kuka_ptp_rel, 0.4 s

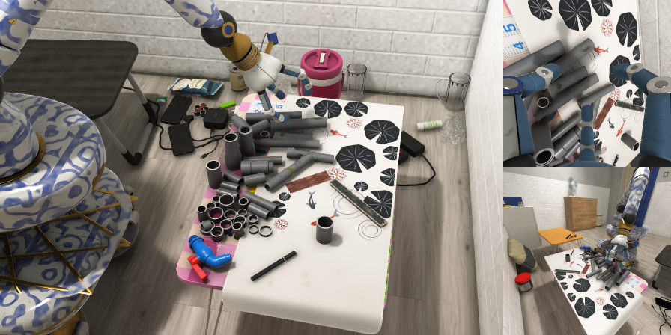R joints -52 47 -18 101 165 -2 -78, 570 343 419, 54 19 -82, 64 -73 25, 74, tips 0 -45 146, 38 23 146, -39 22 146. Torso joints 100. Camera 753 -681 1236, -19 69 -70, 98 21 -6

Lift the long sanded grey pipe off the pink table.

PTP_REL {A1 -0.30, A2 5.51, A3 1.78, A4 -7.10, A5 -16.31, A6 -4.79, A7 17.86}
GRIP(73.7)
SET_torso({t1 1.1})
